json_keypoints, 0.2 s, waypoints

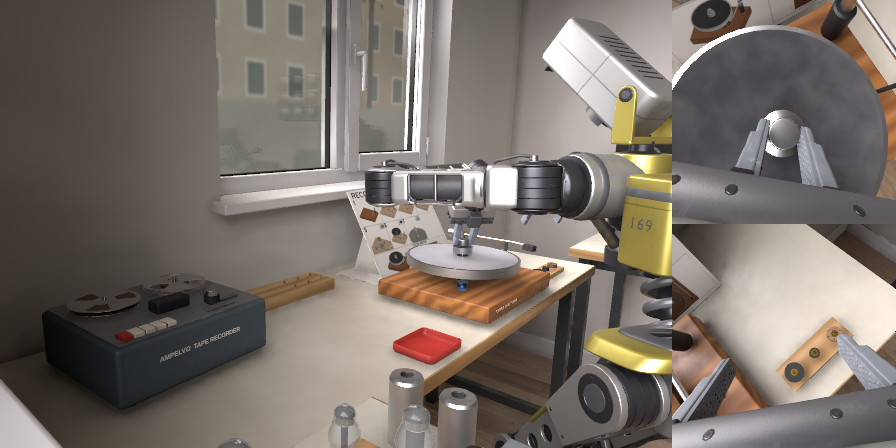R 558 -180 905, 56 3 -83, 4 -100 -1, 110. L 439 145 881, 47 -9 -88, -19 -98 0, 31. Base. Camera -758 798 1172, 95 -24 -19, -24 -97 1
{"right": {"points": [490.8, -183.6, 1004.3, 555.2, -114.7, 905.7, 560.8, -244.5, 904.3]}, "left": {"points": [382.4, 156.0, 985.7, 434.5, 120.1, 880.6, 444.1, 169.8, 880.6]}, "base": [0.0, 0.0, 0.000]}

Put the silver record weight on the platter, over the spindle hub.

{"right": {"points": [490.4, -183.5, 1004.3, 555.1, -114.7, 905.7, 560.6, -244.6, 904.4]}, "left": {"points": [381.7, 155.9, 979.7, 434.9, 125.3, 874.8, 442.5, 164.5, 874.7]}, "base": [0.1, 0.1, 0.000]}
